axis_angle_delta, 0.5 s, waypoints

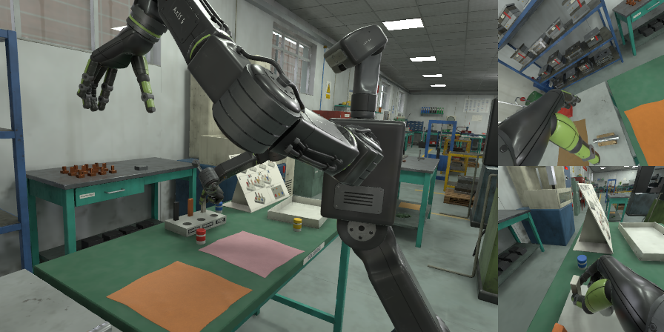R 630 -337 86, 58 -24 -78, -36 -93 3, 8, tips 15 30 124, 15 61 126, 7 44 72, -10 40 64, -21 39 58. L 464 384 477, 0 0 -100, -100 0 0, 96, tips 15 12 123, 21 -106 124, 4 -106 125, -13 -107 122, -28 -104 102. Base. Camera 46 900 472, 30 -94 -16, -95 -31 5

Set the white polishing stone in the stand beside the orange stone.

right position: 0.0 0.0 -0.7; rotation: 0.33 -0.68 0.65 0.3; gripper: 1.2; thumb: -0.1 -0.4 0.0; index: -0.1 0.3 0.0; middle: 0.0 0.0 0.0; ring: 0.0 0.0 0.0; little: 0.0 0.0 -0.1
left position: 0.0 0.0 0.0
base: 0.0 0.0 0.0
